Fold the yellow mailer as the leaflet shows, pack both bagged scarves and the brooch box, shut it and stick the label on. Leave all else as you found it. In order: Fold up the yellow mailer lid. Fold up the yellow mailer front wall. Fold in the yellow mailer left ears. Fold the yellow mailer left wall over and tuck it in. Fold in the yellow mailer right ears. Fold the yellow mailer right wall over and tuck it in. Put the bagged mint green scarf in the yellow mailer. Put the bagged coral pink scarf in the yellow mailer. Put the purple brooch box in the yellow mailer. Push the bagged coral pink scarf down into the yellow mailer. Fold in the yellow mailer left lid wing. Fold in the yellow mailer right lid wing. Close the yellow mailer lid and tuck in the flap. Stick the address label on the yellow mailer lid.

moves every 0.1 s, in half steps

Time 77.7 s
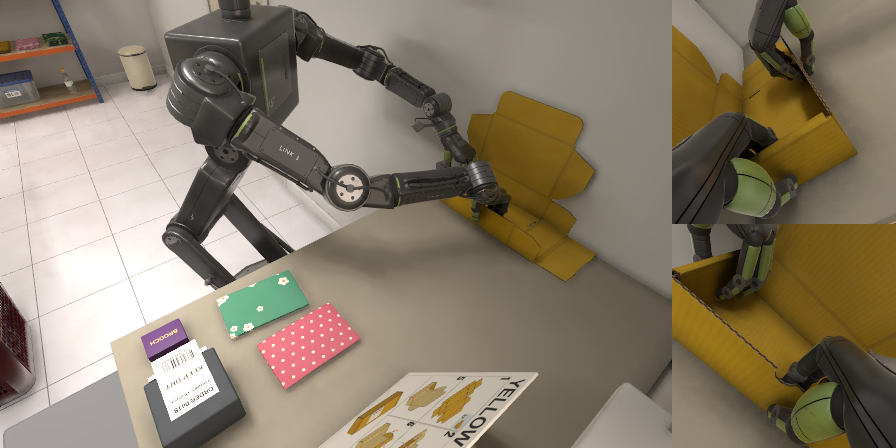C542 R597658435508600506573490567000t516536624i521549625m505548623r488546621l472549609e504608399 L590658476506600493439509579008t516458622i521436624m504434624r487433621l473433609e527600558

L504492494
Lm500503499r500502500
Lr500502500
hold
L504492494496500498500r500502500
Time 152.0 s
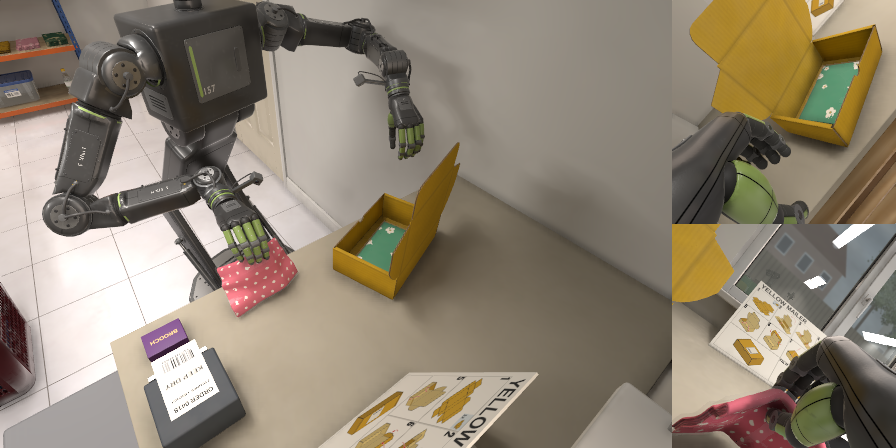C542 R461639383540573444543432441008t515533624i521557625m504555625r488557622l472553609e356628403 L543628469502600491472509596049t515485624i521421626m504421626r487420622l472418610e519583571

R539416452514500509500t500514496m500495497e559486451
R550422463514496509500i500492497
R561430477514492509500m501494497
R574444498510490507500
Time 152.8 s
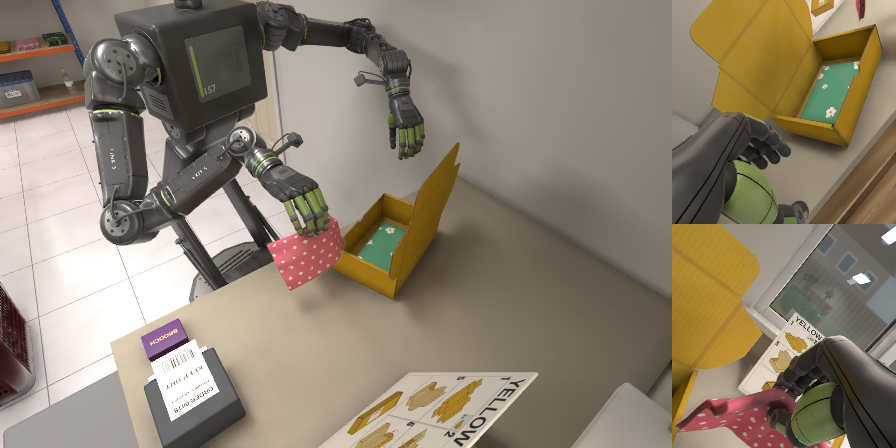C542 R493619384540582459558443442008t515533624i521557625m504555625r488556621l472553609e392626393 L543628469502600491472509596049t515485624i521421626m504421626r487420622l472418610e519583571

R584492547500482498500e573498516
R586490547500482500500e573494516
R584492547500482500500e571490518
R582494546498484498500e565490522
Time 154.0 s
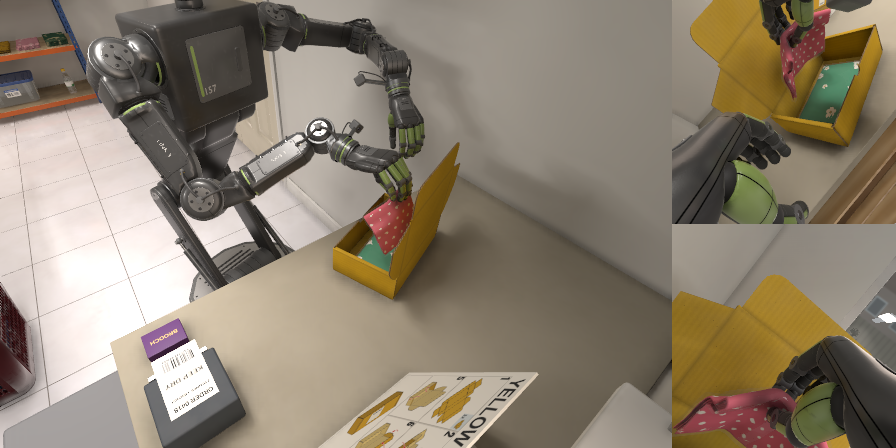C542 R536620411553576464564436458008t515533624i521557625m504555625r488556621l472553609e427624410 L543628470502600491472509596049t515485624i521421626m504421626r487420622l472418610e519583571

hold
hold
R498498500
R506512494500504496500
R523534487496514492500
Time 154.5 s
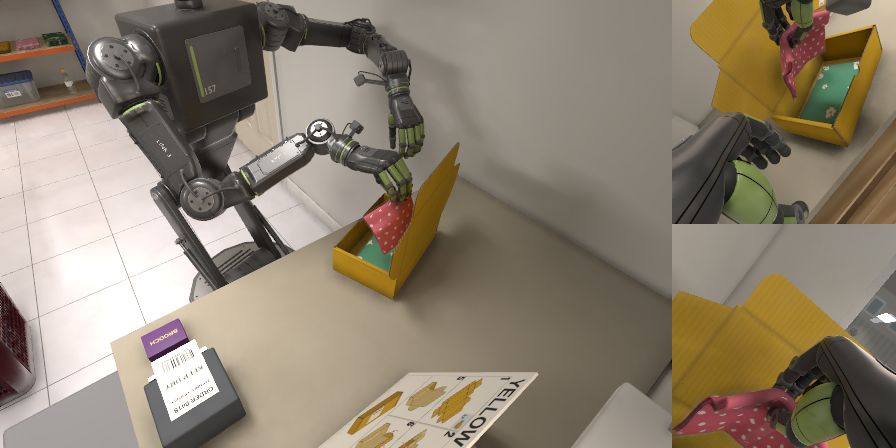C542 R537622411554576463563435457008t515533624i521557625m504555625r488556621l472553609e427624411 L543628469502600491472509596049t515485624i521421626m504421626r487420622l472418610e519583571

R533554486494518492500
R535562486494518494500e531490528
R525560489498514498500e530478508
R508550492502508502500e520480495
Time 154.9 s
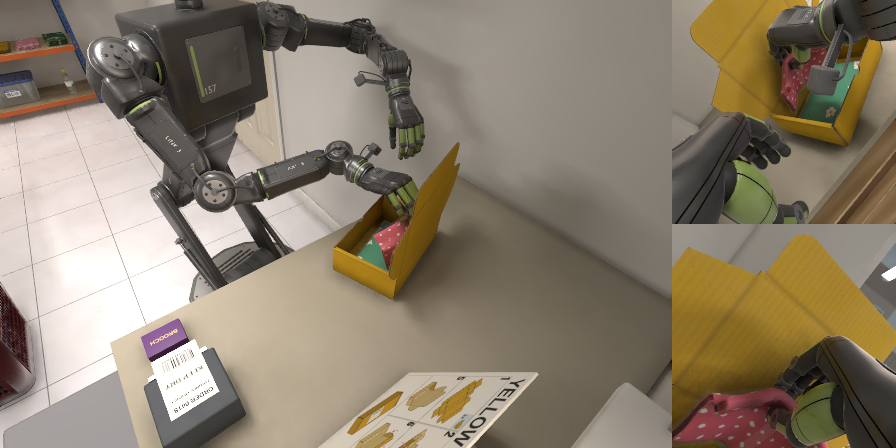C542 R544635408551573454554431452008t515533624i521557625m504555625r488556621l472553609e433623416 L544628470502600491472509596049t515485624i521421626m504421626r487420622l472418610e519583571

R494538500510502509500e509486488
R484526505513500515500e505486482
R479518509515500517500e503488484
R481516511517500517500
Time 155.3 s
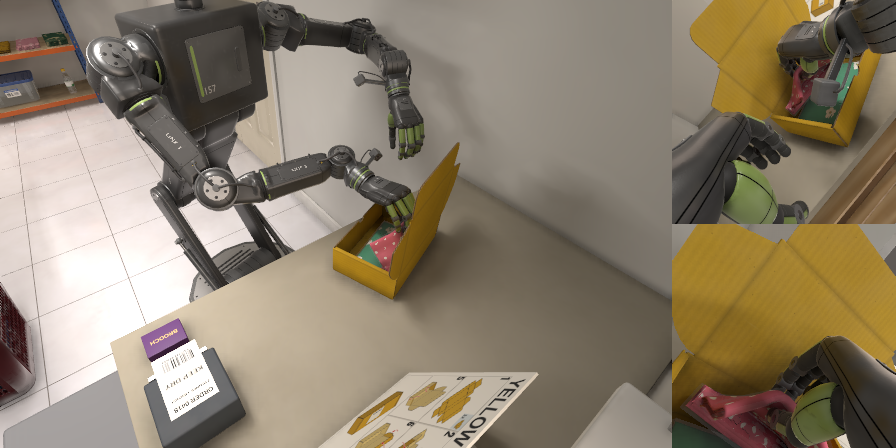C542 R542642409544581460560441446008t515533624i521556625m504555625r488556621l472553609e434620413 L543628469502600491472509596049t515485624i521421626m504421626r487420622l472418610e519583571

R483516509515500517500
R483516509515500517500
R484518507515500517500
R484518507515500517500
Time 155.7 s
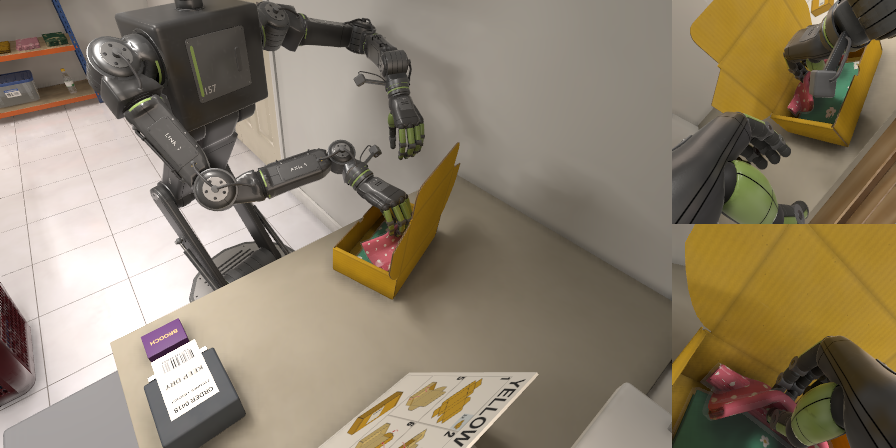C542 R538647411533589470566455440008t515533624i521556625m505555625r488556621l472553609e433620413 L543628470502600491472509596049t515485624i521421626m504421626r487420622l472418610e519583571

R486520507515500517500
R486520507515500515500
R486522505513500515500
R488520505513500515500e508492496
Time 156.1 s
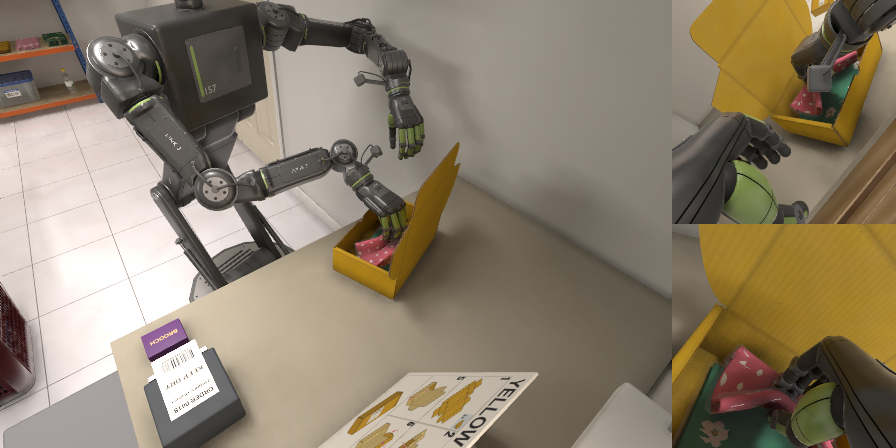C542 R535652413521596480571471436008t515533624i521556625m505555625r488556621l472553609e434620414 L543628470502600491472509596049t515485624i521421626m504421626r487420622l472418610e519583571

R490514505511500511500e508488492
R492510502e504492496
Ri500496499m500496499e502498500
hold
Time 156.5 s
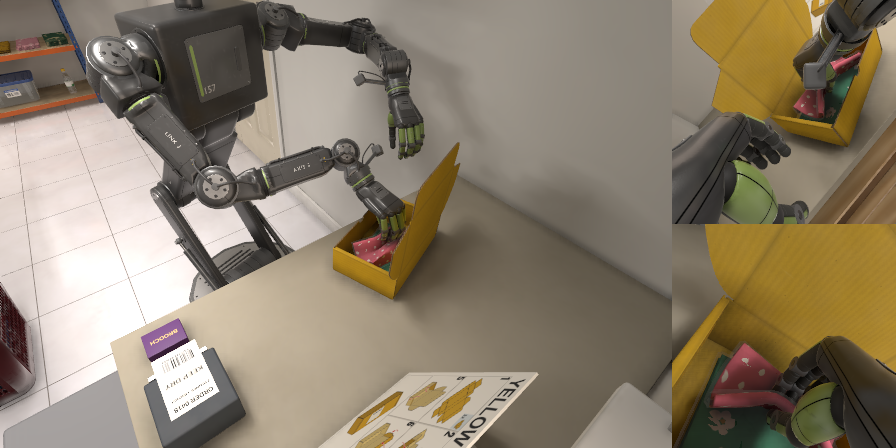C542 R534653414518597484572476435008t514531625i521554624m505554624r488556621l472553609e435619413 L543628470502600491472509596049t515485624i521421626m504421626r487420622l472418610e519583571

hold
R490510501508500508500t501508498i500498499m500498499
R484512505515500517500t500501500i500500499m500500499e510486493
R482514505517500519500t500498500i500503500m500503500r500502500l500502500e513478487
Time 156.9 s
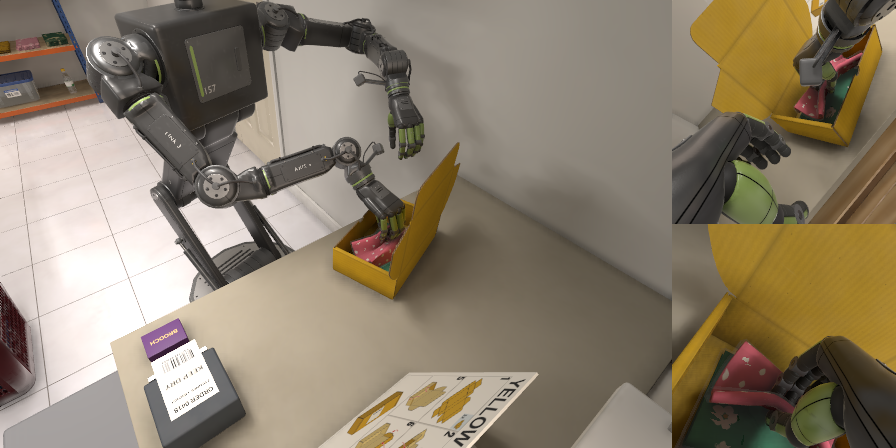C542 R533653415513599489573483434009t515530625i521554624m504553623r488556621l472553609e436617412 L543628470502600491472509596049t515485624i521421626m504421626r487420622l472418610e519583571

R482516503517502521500t500497500i500505501m500506501r500505500l500505500e510482493
R480516501517502521500t500492499i500512501m500516502r500507500l500516500e510488499
R480516501517502521500t500491499i500516501m500518502r500513501e508486492
R484504505517500517500t500494499i500511501m500514501r500511501l500509500e513478489
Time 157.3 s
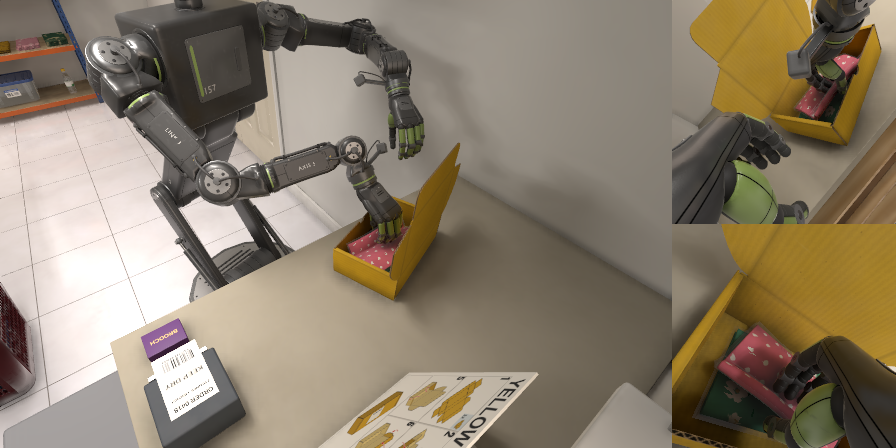C542 R529656417499600500574501433028t515523625i521565625m504566625r488564621l472566609e438614410 L543628469502600491472509596049t515485624i521421626m504421626r487420622l472418610e519583570

R483498509515500515500t500499500i500507501m500505501l500507500e510482493
R486500505509500511500t500502500i500504501
R492502504
R494504502502500502500i499499500
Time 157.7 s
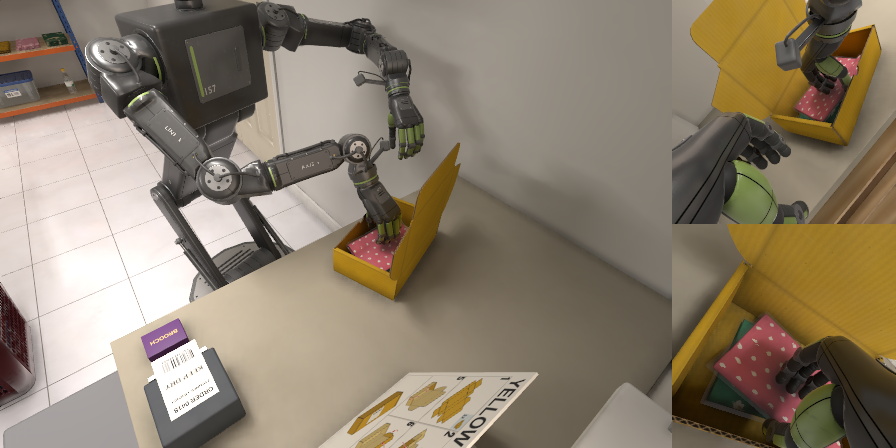C542 R527655418492599507574511433036t515522624i521575626m505572626r488571622l472573609e439611409 L543628470502600491472509596049t515485624i521421626m504421626r487420622l472418610e519583571

Rt500501500
R496498500t500494500i499504500m499506500r500507500l500507500
R496470500t500482500i500517499m500516500r500513501l500518499
R496436498i500520499m500516500r500514500
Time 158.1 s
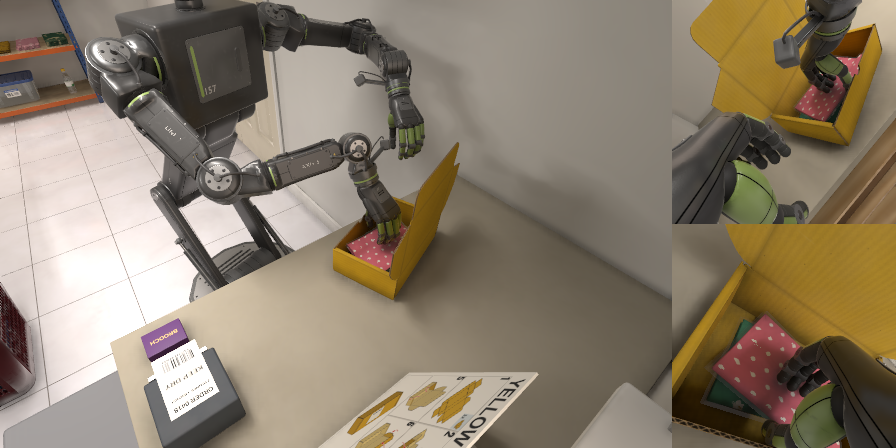C542 R527653418491599508573512433047t515517624i520580626m504578626r488578622l472581610e440611408 L543628469502600491472509596049t515485624i521421626m504421626r487420622l472418610e519583571

R496412496t500484499i500510499r500512500
R491408489t500492499i501500500
R478426471498498498500t500498500
R465448448496494496500t500502501
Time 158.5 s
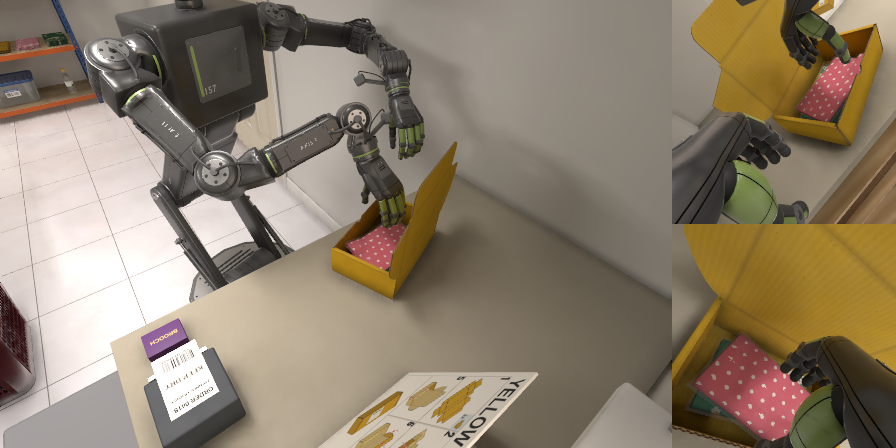C542 R525635415492599507574511434072t515502624i521590625m504588626r488589622l472591608e440605404 L543628470502600491472509596049t515485624i521421626m504421626r487420622l472418610e519583571

R452472427496492496500
R444490417496492496500i499500500e437504439
R441498413496492496500e429504438
R441498413496492494500
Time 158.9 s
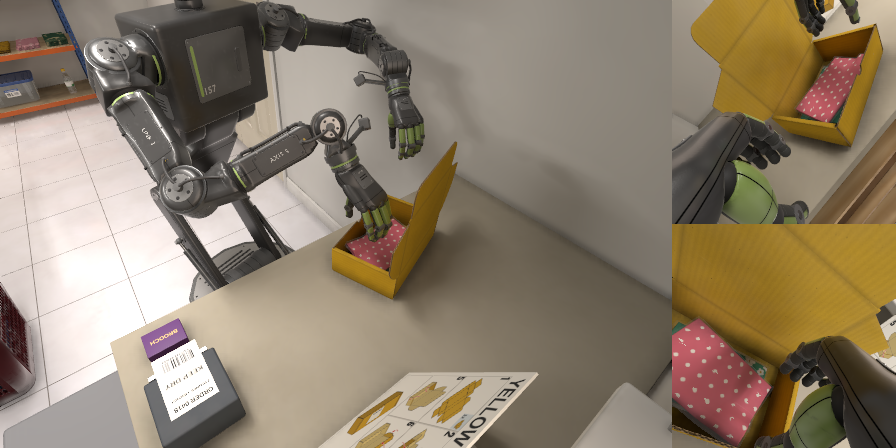C542 R514632398495600504578506438069t515505625i521589625m504588626r488590622l472591608e427606391 L543628469502600491472509596049t515485624i521421626m504421626r487420622l472418610e519583571

R439498413496492494500
R435498414496492494500
R426502422494496494500
R418504431494500494500
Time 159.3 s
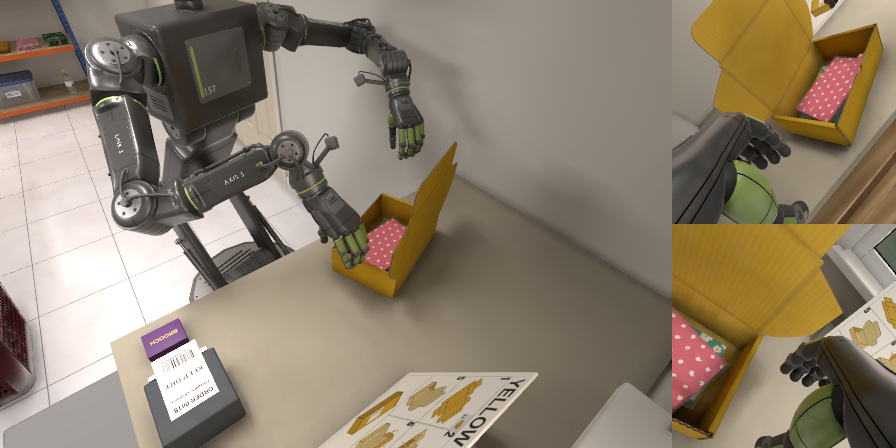C542 R500632379500600500581500442069t515505625i521589625m504589626r488590622l472591608e408608381 L543628469502600491472509596049t515485624i521421626m504421626r487420622l472418610e519583571

R409506447494504492500
R400508461494508492500e387496480
R396510468492510492500
R395510472492510492500
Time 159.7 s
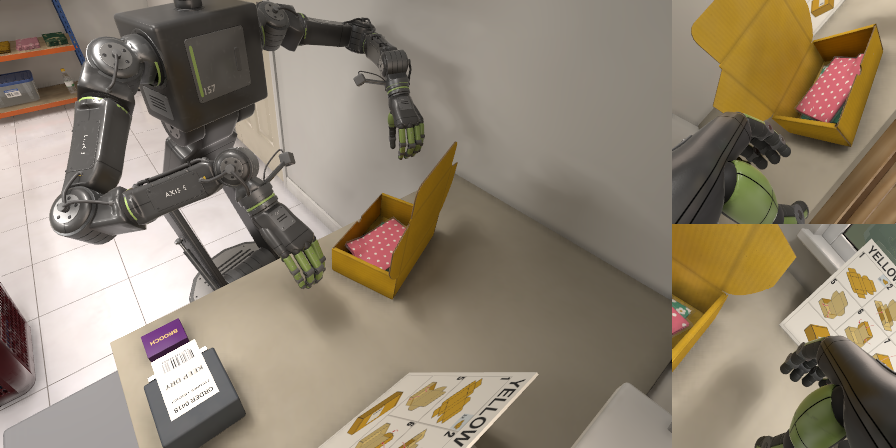C542 R479634370506600495578492438069t515505625i521589625m504589626r488590622l472591608e383607377 L543628469502600491472509596049t515485624i521421626m504421626r487420622l472418610e519583571

R395512474494512492500
R395510474495512490500
R395510474495512490500
R395510476494512492500
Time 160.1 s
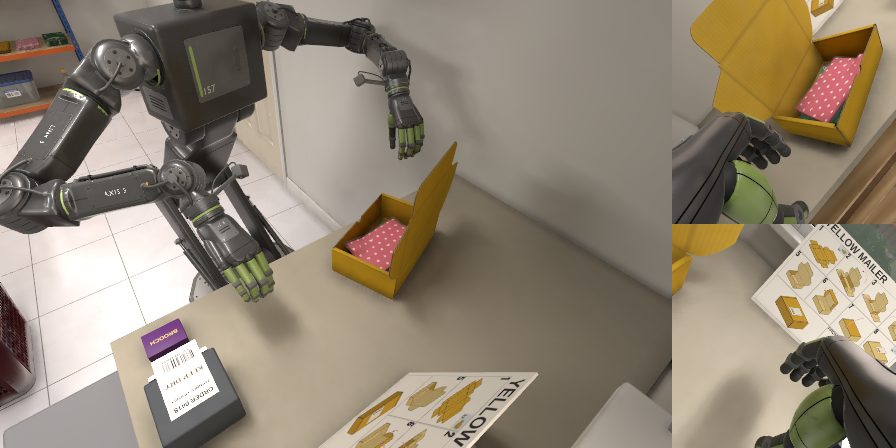C542 R457637364513599489572483432069t515505625i521589625m504589626r488590622l472591608e356599378 L543628469502600491472509596049t515485624i521421626m504421626r487420622l472418610e519583571

R395510476492512492500
R395510474492512492500
R397510474492510492500
R399510478492510492500e486332503
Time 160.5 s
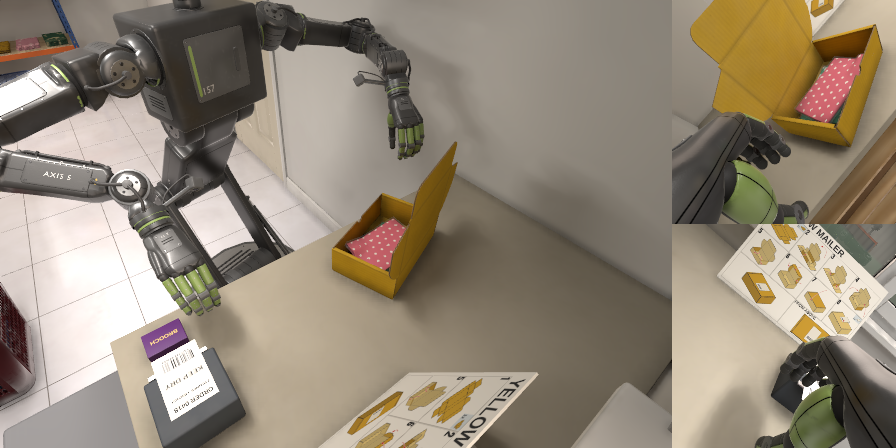C542 R434639358518597482564475428069t515505625i521589625m504589626r488590622l472591608e339569380 L543628469502600491472509596049t515485624i521421626m504421626r487420622l472418610e519583571

R401510481494510492500e497368512
R403508477495510490500
R421518482496508492500
R443530489498508496500
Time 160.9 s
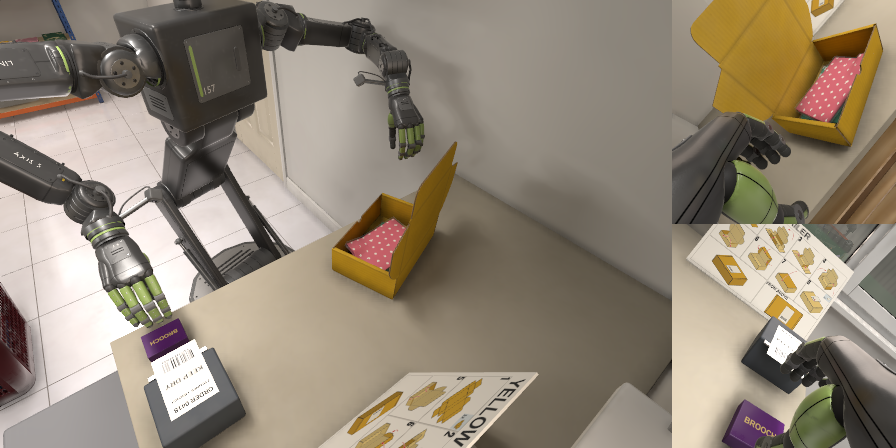C542 R415642354523595478558468425069t515505625i521589625m504589626r488590622l472591608e338549383 L543628469502600491472509596049t515485624i521421626m504421626r487420622l472418610e519583571

R468546494
R490552495
R500534500
R500510502
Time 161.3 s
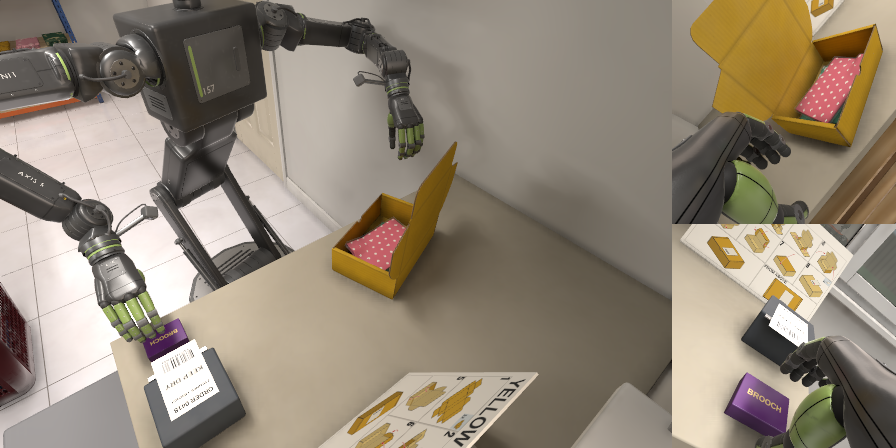C542 R411652352523594477556468424069t515505625i521589625m504589626r488590622l472591608e337556382 L543628469502600491472509596049t515485624i521421626m504421626r487420622l472418610e519583571

hold
hold
hold
hold
R500496502
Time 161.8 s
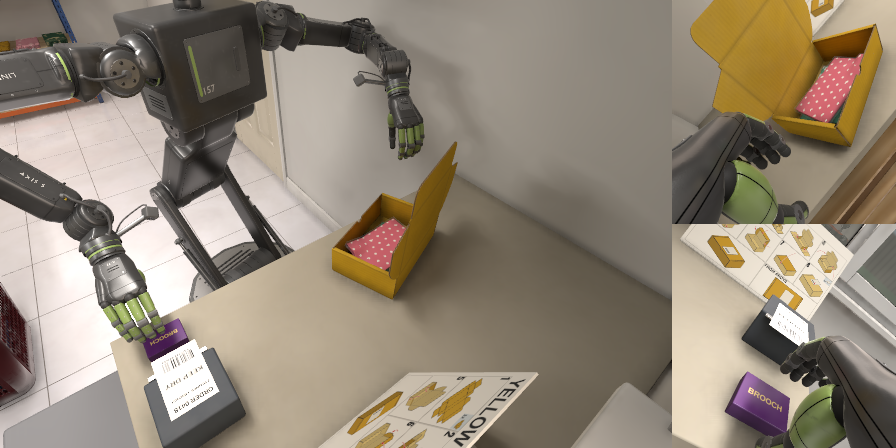C542 R411652353523595477556468423069t515505625i521589625m504589626r488590622l472591608e337556382 L543628469502600491472509596049t515485624i521421626m504421626r487420622l472418610e519583571

hold
hold
hold
L492500468502510500500t500512501i500488500m500489500r500489500l501492499
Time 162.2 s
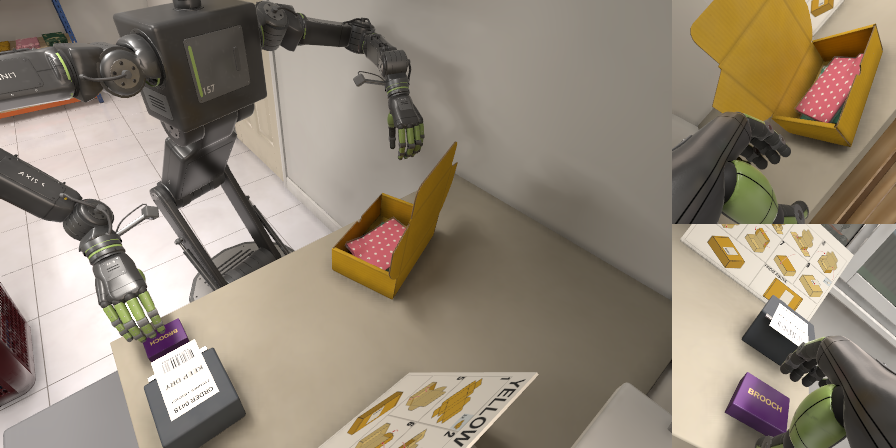C542 R411652353523595477556468423069t515505625i521589625m504589626r488590622l472591608e337556382 L543628469502600492473509596050t515485624i521421626m504421626r487419622l472418610e519583571

L484504433502522500500t500521500i500483500m500481500r500483500l500485496
L477506409502530498500t500518500i500484500m500482500r500484499l500487496
L477506401504532498500i500490499r500490499
L476508397504532500500
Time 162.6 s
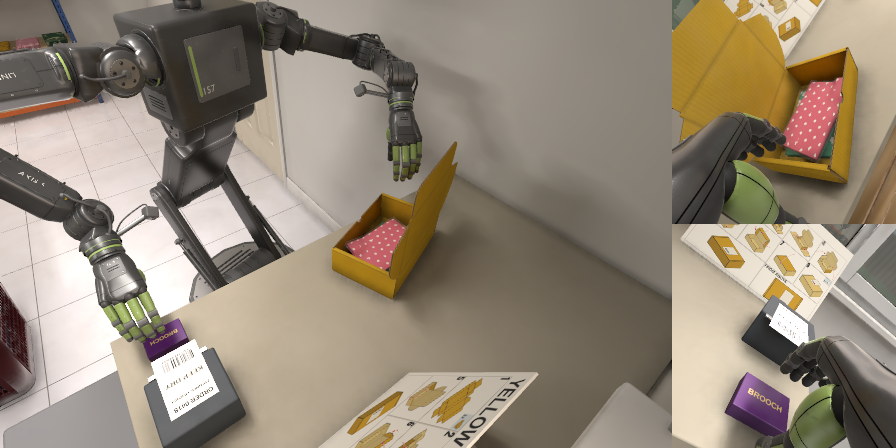C542 R411652353523595477556468423069t515505625i521589625m504589626r488590622l472591608e337556382 L538629448500600494495506600089t515505624i521402625m504401626r487401621l472403606e525590552

R500498502 L474508396502534500500i500498500e518514389
L475512401502534498500
L477518401504534498500
L479532405504532498500
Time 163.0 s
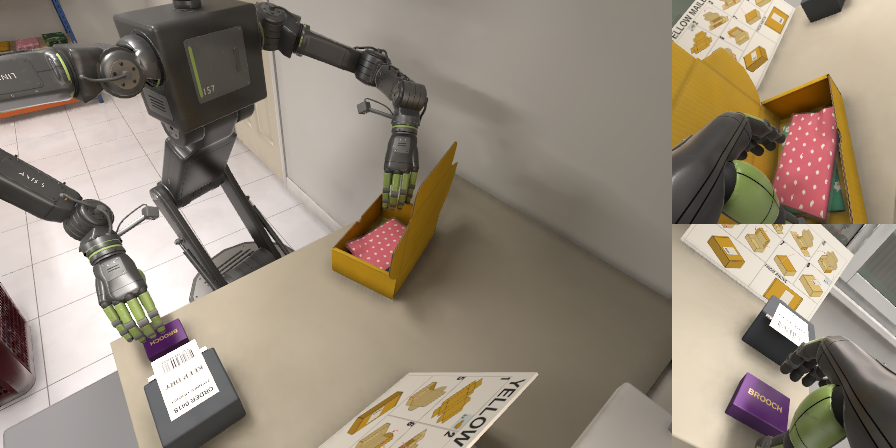C542 R411652353523595477556468423069t515505625i521589625m504589626r488590622l472591608e337556382 L533633425499600498521502598090t515506624i521400626m504401626r487400621l472403606e527593526

L483544411502530498500
L488554429502526498500
L493558450502518498500
L497564474500510498500
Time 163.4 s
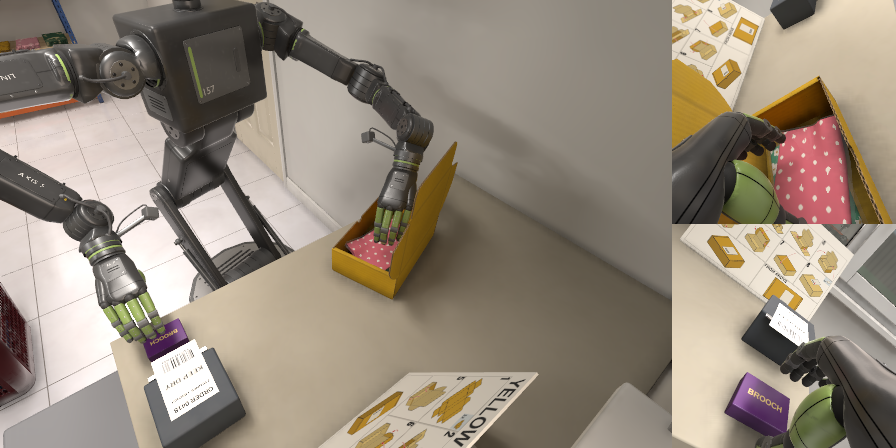C542 R411652352523595477556468423069t515505625i521589625m504589626r488590622l472591608e337556382 L530646411500600501538500592090t515506624i521400626m504401626r487400621l472403606e522596505

L498566492
L500552502
L500530504
L502512504
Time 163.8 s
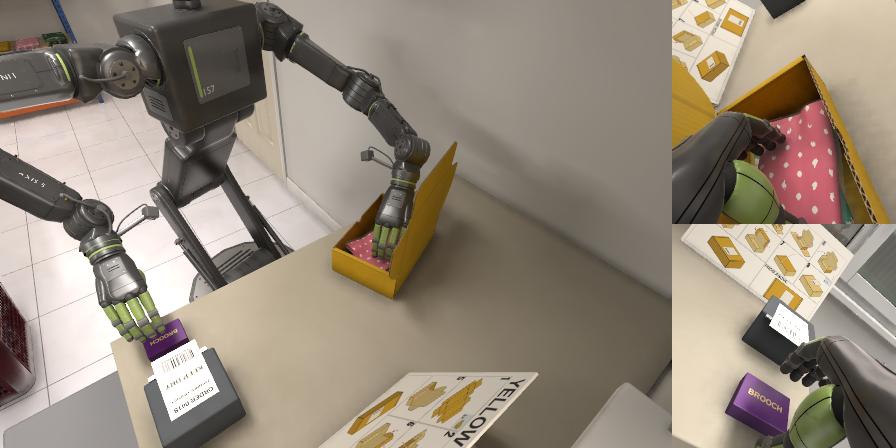C542 R411652353523595477556468423069t515505625i521589625m504589626r488590622l472591608e337556382 L530656410500600500539500592090t515506624i521400626m504401626r487400621l472403606e518601502

L500504502
L500502502
hold
L500502502500498500500
L500502502500490500500m499499500
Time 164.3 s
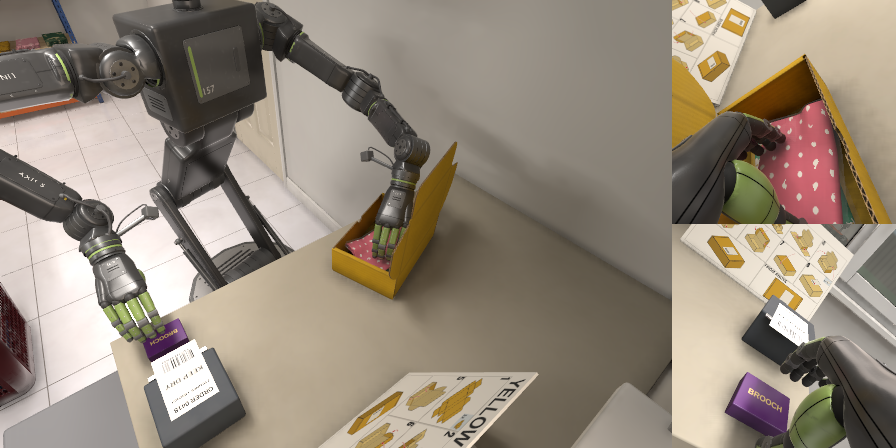C542 R411652353523595477556468423069t515505625i521589625m504589626r488590622l472591608e337556382 L530656410500600500538500592091t515506624i521400626m505401625r487400621l472403606e518601502

L500502504500482500500e507498512
L500502504502480500500
L500502504502478500500m499500500
L500502504500478500500
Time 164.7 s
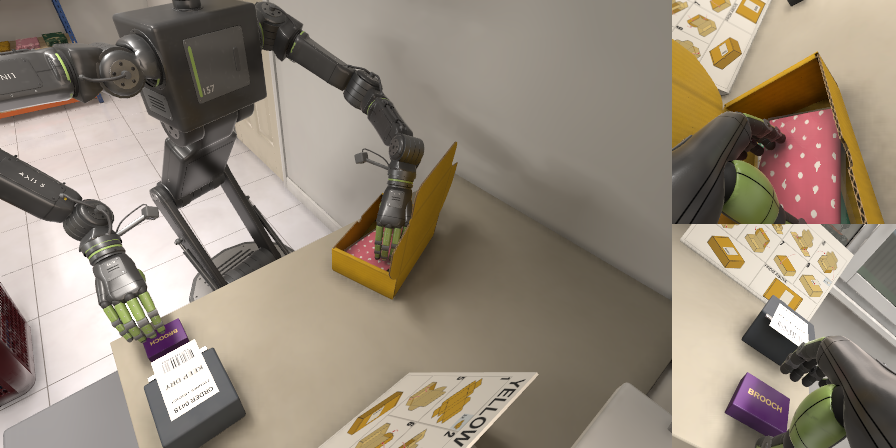C542 R411652353523595477556468423069t515505625i521589625m504589626r488590622l472591608e337556382 L530656410500600500525500597091t514506624i521400626m504400625r487400621l472403606e519601505

L500502504500478500500m499501500
L500500504502476500500t501499501
L498500504502478500500
L498500504500486502500t502499500
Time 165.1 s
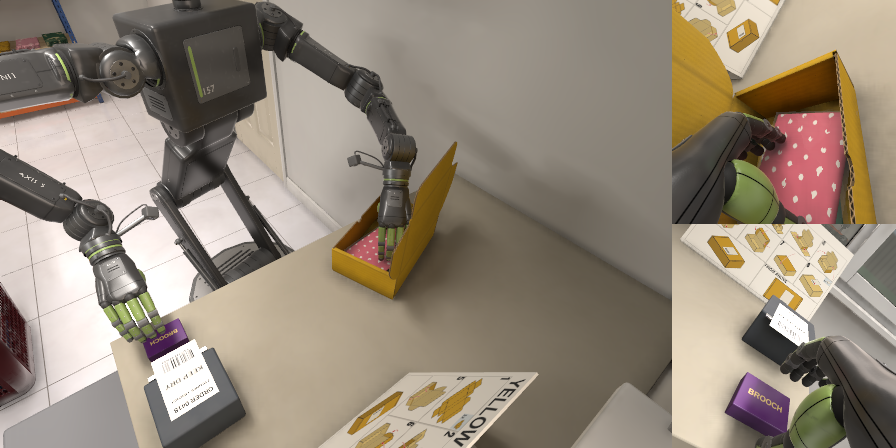C542 R411652353523595477556468423069t515505625i521589625m504589626r488590622l472591608e337556382 L530656410501600500509500600091t513506625i521400626m504400625r487400621l472403606e520601508

Lt502500500m500501500l500498499
Lt502496501i500502500m500502500
Lt502491502i500505501m500504501
L500494504t502488502i500506501m500505501r500506500l500504502
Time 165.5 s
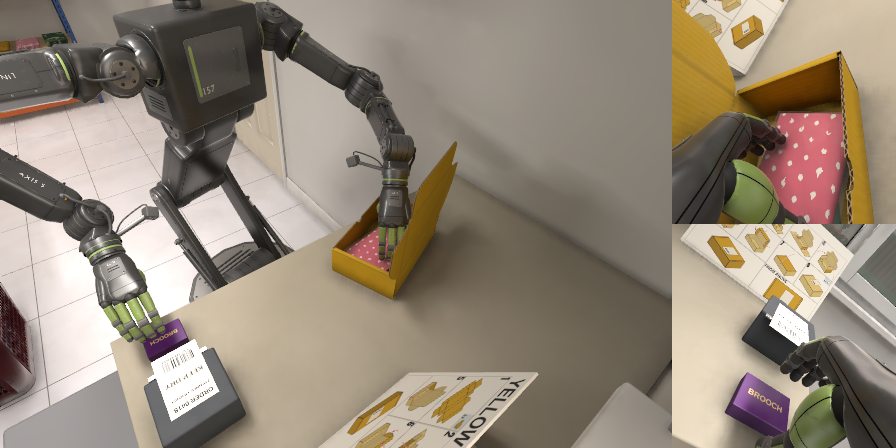C542 R411652353523595477556468423069t515505625i521589625m504589626r488590622l472591608e337556382 L530656410500600499507501600088t513505625i521403626m504401625r487400621l472401605e520602508

L500466504t502478502i500510501m501507500
L498434502t502468500i499515501m501509500r500505500
L496420504500496500500t501473497i500514500m500508499r500503500l500503501
L494428508502492500500t500519497i500492498m500501500l500504502
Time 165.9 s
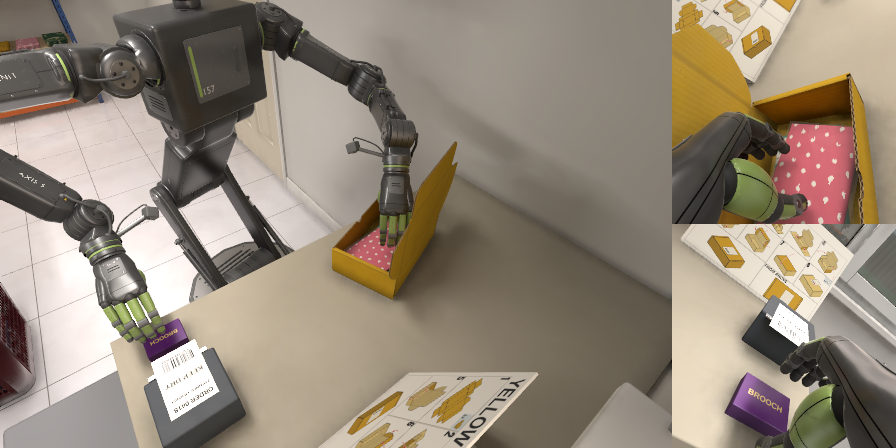C542 R411652353523595477556468423069t515505625i521589625m504589626r488590622l472591608e337556382 L530645410500600500505500600044t516473626i520418627m504411625r487406621l473406607e523597509

L493460510t499518498i501493498m500505500r500506500l500507502
L496488506500498500500t499512499i500502499m500500501r500511500l500508502
L500500502t500500499i500505500m500504500r500507500l500503500
L500498502i500503500l500501500
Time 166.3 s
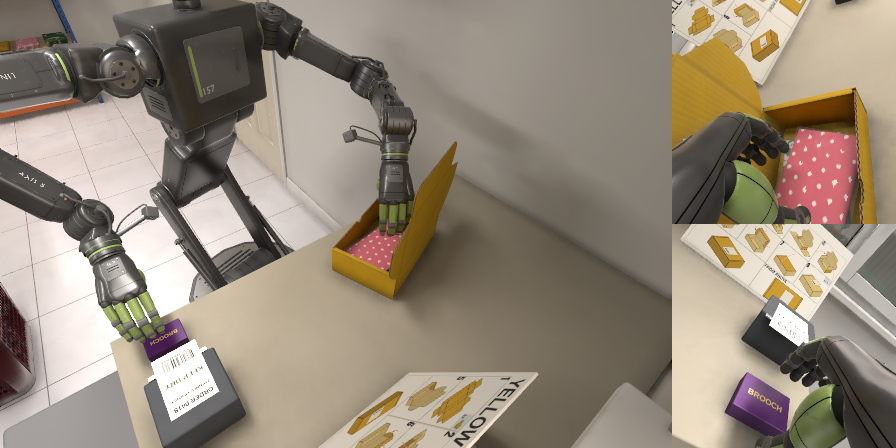C542 R411652353523595477556468423069t515505625i521589625m504589626r488590622l472591608e337556382 L529640411500600500502500600060t515489624i521416626m504413626r487416621l473414609e524595510

L489496511502488500500t500501500l500499500
R500498504 L481494523504472498500t500501500
L470494532504460498500
L462496536506452500500
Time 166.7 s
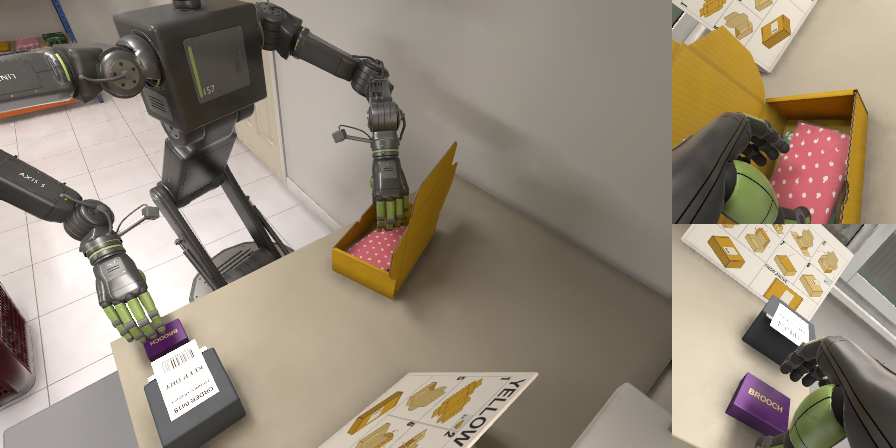C542 R411652353523595477556468423069t515505625i521589625m504589626r488590622l472591608e337556382 L525639415501600502484498599060t515490624i521416626m504415625r487416621l473413609e524596514

L458498536506450500500
L458496534506448498500
L462496534506450498500
L464498532506454500500
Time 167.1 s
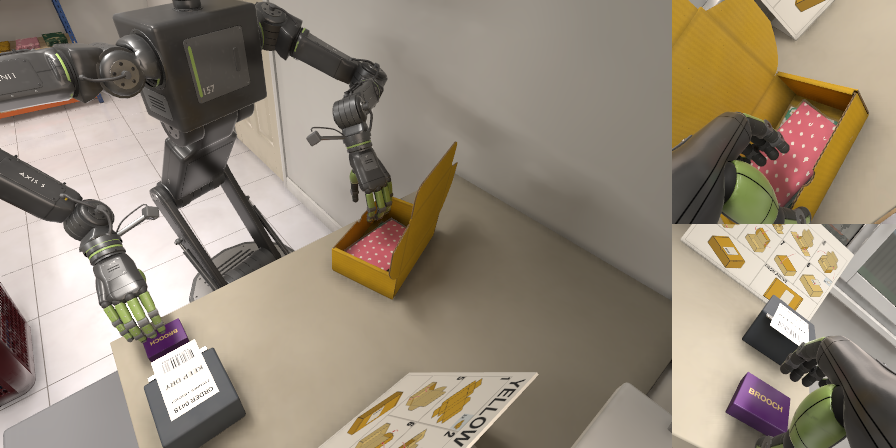C542 R411652353523595477556468423069t515505625i521589625m504589626r488590622l472591608e337556382 L517639422500600506448495585060t515491624i521416626m504415625r487416621l473413609e523599515

L473516525504466500500
L483542515504480500500
L492562508502490500500
L496572504e486526503
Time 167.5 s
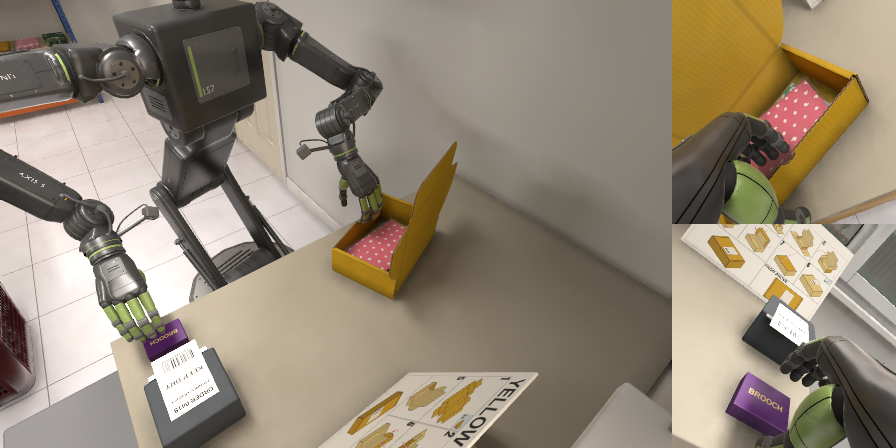C542 R411652353523595477556468423069t515505625i521589625m504589626r488590622l472591608e337556382 L512647426499600509433493574060t515491624i521416626m504415625r487416621l473413609e520604513

L500562504
L500546502
L500526498500494500500
L503508490500486500500
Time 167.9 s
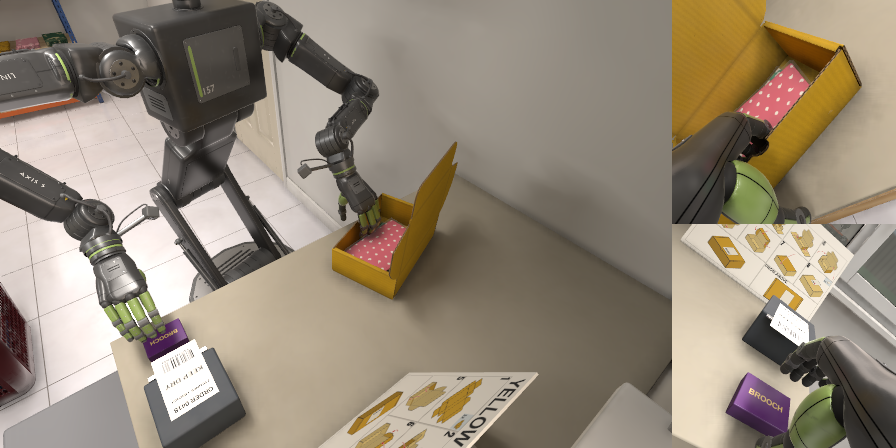C542 R411652353523595477556468423069t515505625i521589625m504589626r488590622l472591608e337556382 L512657425499600508432494573059t515491624i521416626m504418625r487416621l473413609e518608514

L505504486500482500500
L507504484502482502500m500496501
L507504482502482502500m500495501
L507504484502482502500i500498500
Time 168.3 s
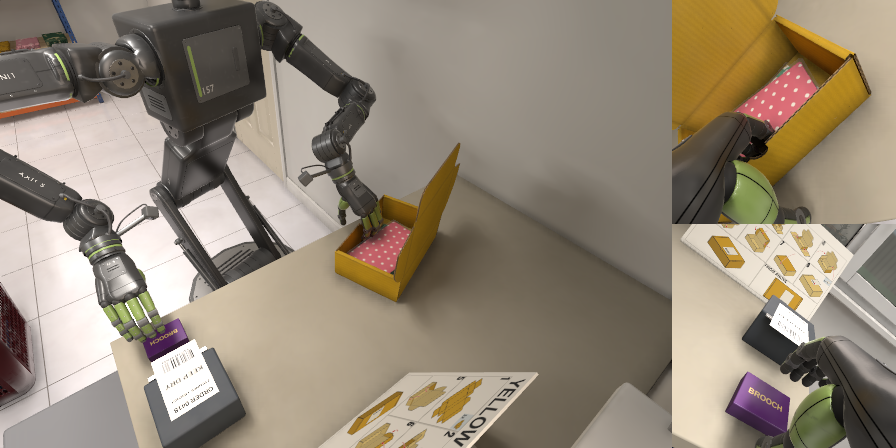C542 R411652353523595477556468423069t515505625i521589625m504589626r488590622l472591608e337556382 L513657422499600508423494563058t515491624i521417626m504418625r487416621l473413609e516609508

L505504490502488502500m500495501
L502502498500494502500m500495501
Li500498500
Lm500495501
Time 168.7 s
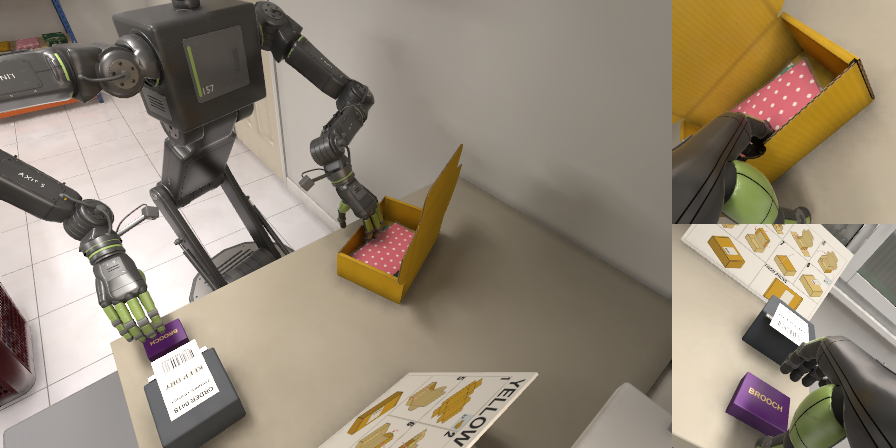C542 R411652353523595477556468423069t515505625i521589625m504589626r488590622l472591608e337556382 L513657420498600507419494558059t515491624i521416626m504417625r487416621l473413609e514610506

Lt500502500i500496500m500493501r500497500l500499500
L496498508500498500500t500514500i501482499m500480500r500485500l500489496
L485490517498496496500t500516500i501477498m500476500l500487495
L483488523496496496500t500514499i500486499m500477497r500489500l499489496
